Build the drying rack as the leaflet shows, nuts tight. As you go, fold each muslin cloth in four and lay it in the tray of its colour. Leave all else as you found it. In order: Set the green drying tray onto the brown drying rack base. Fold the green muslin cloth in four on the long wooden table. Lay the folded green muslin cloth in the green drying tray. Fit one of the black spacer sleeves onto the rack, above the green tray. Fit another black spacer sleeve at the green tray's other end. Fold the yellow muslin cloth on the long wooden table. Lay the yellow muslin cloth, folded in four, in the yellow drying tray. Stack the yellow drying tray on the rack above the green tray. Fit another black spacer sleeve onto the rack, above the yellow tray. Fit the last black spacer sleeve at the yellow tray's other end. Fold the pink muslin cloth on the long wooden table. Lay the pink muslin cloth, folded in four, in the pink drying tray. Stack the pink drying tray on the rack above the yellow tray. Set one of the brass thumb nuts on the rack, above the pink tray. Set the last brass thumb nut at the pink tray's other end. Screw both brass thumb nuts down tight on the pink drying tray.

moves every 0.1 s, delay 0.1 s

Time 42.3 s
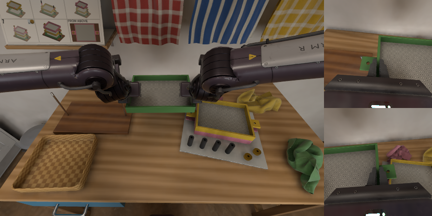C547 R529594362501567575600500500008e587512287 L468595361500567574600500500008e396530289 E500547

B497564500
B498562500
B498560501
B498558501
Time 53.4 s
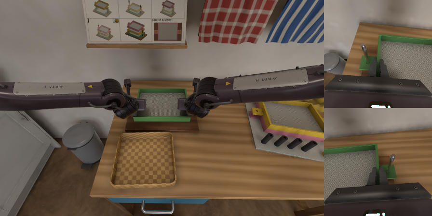C547 R531624373501567575600500499008e591535298 L470625373501567574600499499008e404545296 E500547

R499510498 L500511498
R499506498 L500508498
R499503498
hold
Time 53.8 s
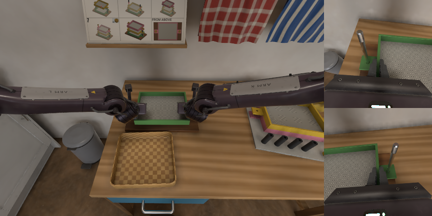C547 R531629372501567575600500499008e590538299 L470631373501567574600499499008e404547296 E500547

hold
R500498499
L500499499
R500501499 L500502499
R500504499 L500505499e505500503
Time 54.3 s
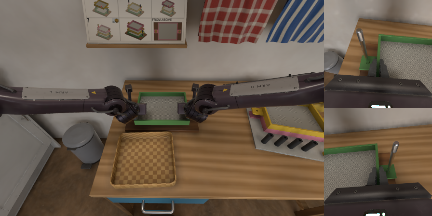C547 R531629372501567575600500499008e590539299 L470631373501567574600499499008e405547296 E500547

R499507499 L500508499
R500509499 L500509499
R500511498 L500511498
R500511498e500512502 L500512499
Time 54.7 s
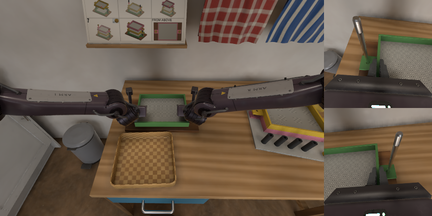C547 R531633372501567575600500499008e590541299 L470635373501567574600499499008e406548297 E500547

R500510499e503515500 L500511499
R500509499e502513501 L500509499
R500506499e500508501 L500506499
R500503498 L500505498
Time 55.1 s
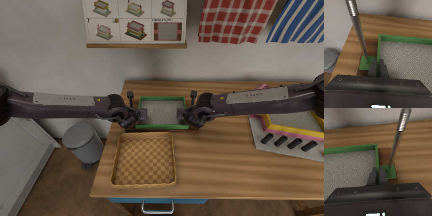C547 R531638373501566575600500499008e590546300 L470640373501567575600500499008e407550298 E500547

R500502498 L500505498
R500502499 L500506498
hold
R500503499
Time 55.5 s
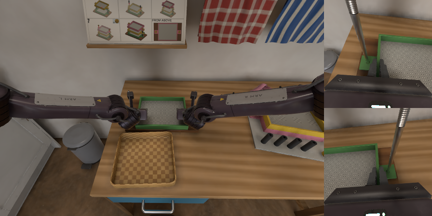C547 R531639373501566575600500499008e590547300 L470640374501566575600500499008e407551299 E500547

hold
hold
R500501499499500499510 L500503498499500500510
R500499499499500499507 L500500498499500500507
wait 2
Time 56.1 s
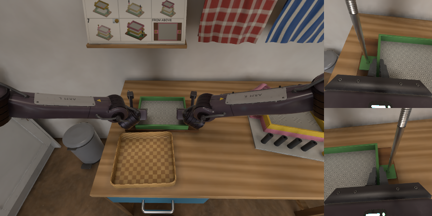C547 R531639373501566575600500499008e590546300 L470639373501566575600500499008e407550298 E500547

hold
hold
hold
hold
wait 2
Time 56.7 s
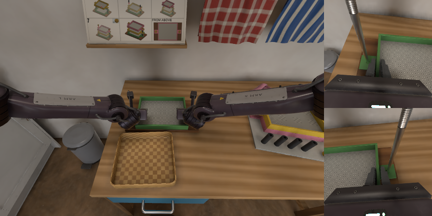C547 R531638373501567575600499499015e590546300 L470640373501567574600500499015e407550298 E500547

hold
R500496496 L500496496
R500492493500500500503 L500492493500500500503
R500487489 L500487490
R499484486500500500504 L500485487500500500504
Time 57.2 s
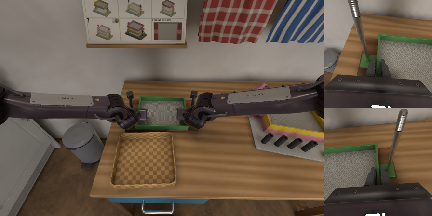C547 R531637371501567575600499499015e591546299 L470638371501567574600500499015e406550297 E500547

R499482485 L500482486
R500482484 L499480485
R502481484 L498481484
R505480485500500501506 L496480485500499500506
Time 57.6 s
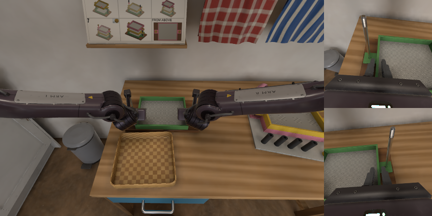C547 R531629364501567575600500499019e594543297 L470630365501567574600500499019e402547295 E500547

R512481487496504504500 L488480487496495497500
R520481489491508507505e516490487 L480480489491491493505e487490489
R525481489490510508500 L475480490489490492500
R527480489490511508505 L474480490490490492505
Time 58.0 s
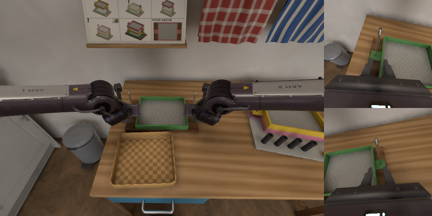C547 R537620359502573569599507491030e601539292 L463621360500573568599493508030e397543291 E500547

R527480489489510508500 L474480490490489492500
R527480490489510508504 L474479490489489492504
R528480490490510508500 L474479490489490492500
R528480490490510509505 L474480490489490492505
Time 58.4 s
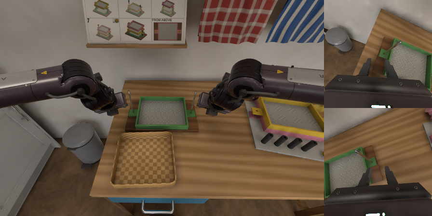C547 R549612355502583556595516474039e610536283 L452612356500583556595483526039e389540283 E500547

R527480490490510508500 L474479490490490492500
R526480490490510508504 L475479491490490492504
R524481491490510508500e507494487 L476481491490490493500
R522483492491509507500 L479483492491491494500e496490491
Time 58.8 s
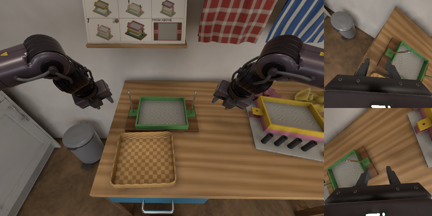C547 R560604351498590545588522459048e617535274 L442605352503590544589477540048e383538275 E500547

R517487493493507505500 L484486493493494495500e498485491
R512491494495504503500e501493495 L488489495495496496500e500488494
R507494496498502502500e499492497 L493494497497497498500
R502497499500501501503 L497498498499499500503
